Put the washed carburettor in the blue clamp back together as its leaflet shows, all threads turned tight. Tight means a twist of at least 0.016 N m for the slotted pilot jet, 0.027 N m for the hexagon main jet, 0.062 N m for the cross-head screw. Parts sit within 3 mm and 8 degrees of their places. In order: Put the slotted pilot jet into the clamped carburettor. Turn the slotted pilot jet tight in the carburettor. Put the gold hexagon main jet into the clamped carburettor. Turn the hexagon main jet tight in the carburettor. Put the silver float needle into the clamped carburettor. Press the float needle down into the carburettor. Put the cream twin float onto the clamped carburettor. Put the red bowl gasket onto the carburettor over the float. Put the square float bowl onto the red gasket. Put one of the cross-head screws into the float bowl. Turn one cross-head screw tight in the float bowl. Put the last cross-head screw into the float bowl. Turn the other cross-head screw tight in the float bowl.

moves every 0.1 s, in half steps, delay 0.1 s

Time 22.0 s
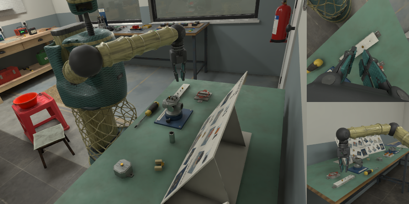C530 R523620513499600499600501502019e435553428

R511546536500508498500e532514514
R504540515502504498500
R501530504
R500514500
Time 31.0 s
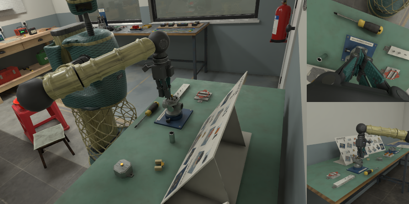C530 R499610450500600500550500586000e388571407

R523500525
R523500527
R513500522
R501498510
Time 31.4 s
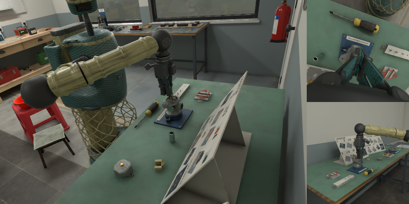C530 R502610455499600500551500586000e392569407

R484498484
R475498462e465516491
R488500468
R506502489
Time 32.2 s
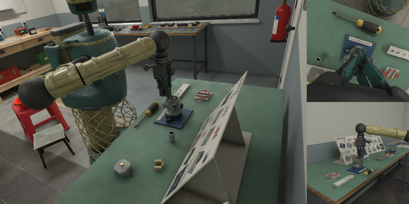C530 R500610453499600500551500586000e390570407

R513500522
R500500512
R484500486
R477498463e465516491
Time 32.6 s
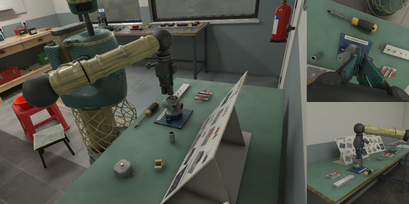C530 R501610456500600500550500586000e390569407

R488498466
R506502489
R515500510
R519502521
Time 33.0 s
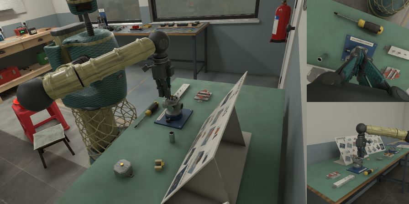C530 R499610450500600500550500586000e388571407

R523500525
R523500527
R513500522
R500500512
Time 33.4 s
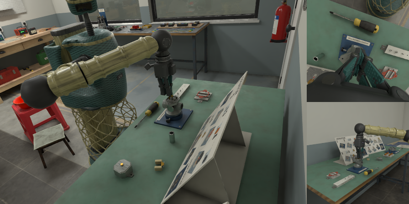C530 R502610455499600500551500586000e392569408

R486500486
R477498463e465516491
R486498466
R504502486
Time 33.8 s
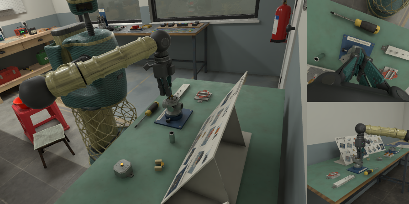C530 R499610451500600500551500586000e387571406

R515500510
R519502521
R525502527
R525500527
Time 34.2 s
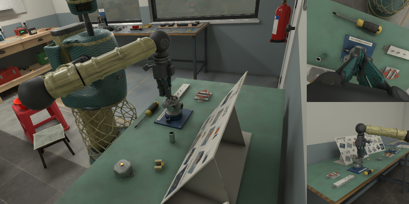C530 R500610452499600500551500586000e390570407

R513500522
R504500517
R499500510
hold
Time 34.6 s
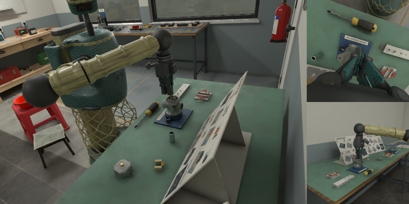C530 R502610456500600500551500586000e392569408

hold
R498500500
R498498500500504500516
R497496494500520500500
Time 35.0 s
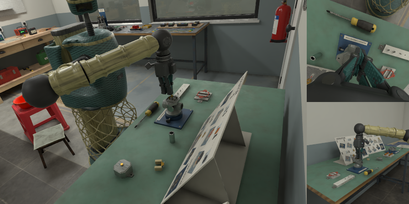C530 R501610456500600500551500586000e391569407

R495496489500538500500e492500499
R501496494500548500500e498500500
R508498499500548500500
R517500496500548500500
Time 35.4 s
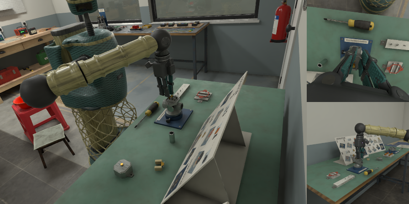C530 R502609455500600500576500565016e391568408

R517500492500546500500
R511500493500528500500
R504500499500510500491
hold
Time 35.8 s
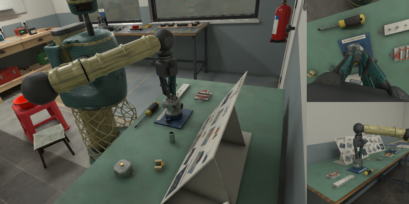C530 R504610453500600500588500547016e392566408

hold
hold
R502500502500504500500
R505500505500530500497e508500501
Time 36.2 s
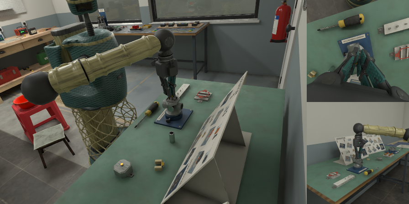C530 R504610453500600500589500545007e392566408

R511498506500558500500
R514498504500572500500e511488506
R514498504498570500500e511488506
R510500503498544500500
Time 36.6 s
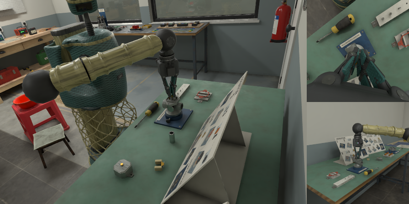C530 R506610454500600500600500500007e394564409

R504498503500516498505
hold
hold
hold
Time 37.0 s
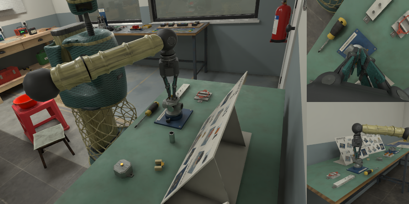C530 R506610454500600500600500493008e394564409

hold
R502500502500500500510
R502500502500500500508
hold
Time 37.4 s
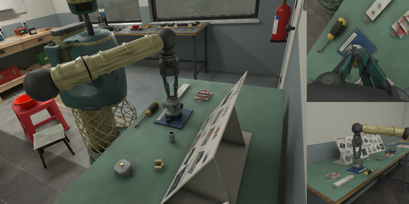C530 R507610454500600500600500493016e394564409

hold
R500498500
hold
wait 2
R500488502
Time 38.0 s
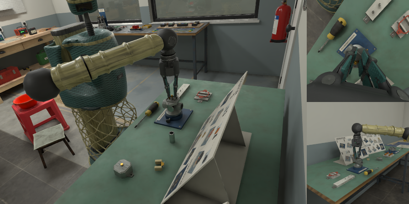C530 R507609454500600500600500493016e394564409

R501476506500502500500
R507474523500508500500
R514482546500514500500e529482512
R525494574500520500500e546482516
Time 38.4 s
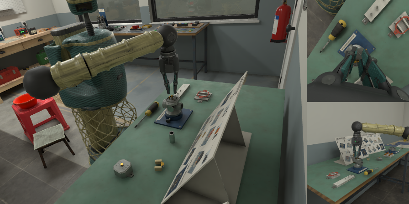C530 R508605457500600500599500489016e397561411

R530506595500526500500e561474524
R534516607500528500500e573474530
R534526611500528500500e576480532
R534538609500526500500e578486532
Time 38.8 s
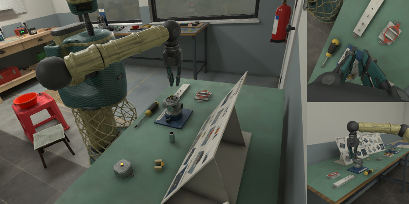C530 R514607478500600500596500470016e412555417

R533544605500522500500e578490534
R531544603500520500500e576492536
R528546596502520498500e572496538
R521550571502514498500e557504528
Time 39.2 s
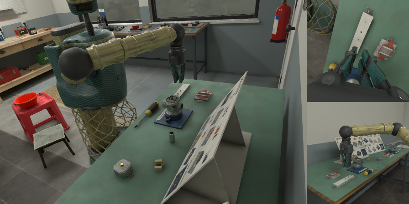C530 R521617501500600499589500455016e429553425

R512554544502508500500e538514515
R508546519e522518505
R503534504500502498500e508518497
R500516500e501508496
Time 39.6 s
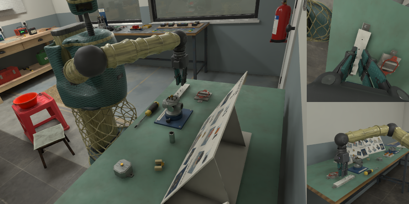C530 R524627509499600500586500450016e435556427

hold
hold
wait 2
R500500502
hold
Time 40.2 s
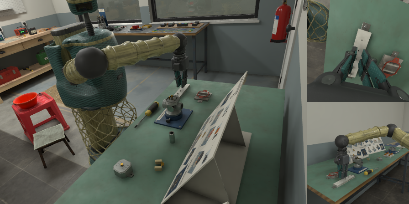C530 R523629509500600500586500449016e435557427

hold
hold
R500510500
R498522500
R498526500
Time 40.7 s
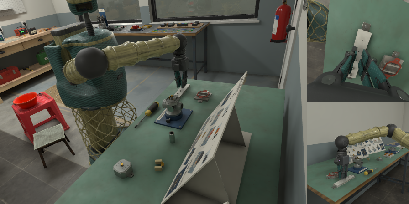C530 R523632509500600500586500449016e435557427

R500524500
R502514500
hold
hold
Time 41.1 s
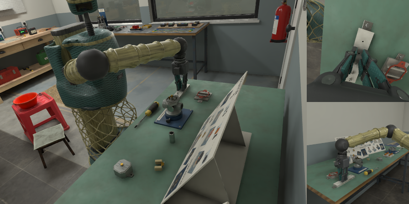C530 R523634509500600500586500449016e436558427

R500498500500500500484
hold
hold
hold
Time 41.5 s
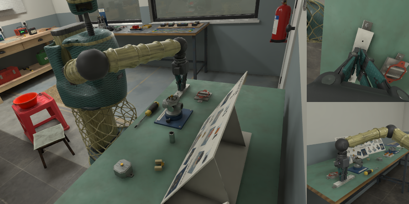C530 R523634509500600500586500449003e436558427

hold
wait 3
R500488500
R498474500e494496499
R499456490500506500500e486490496
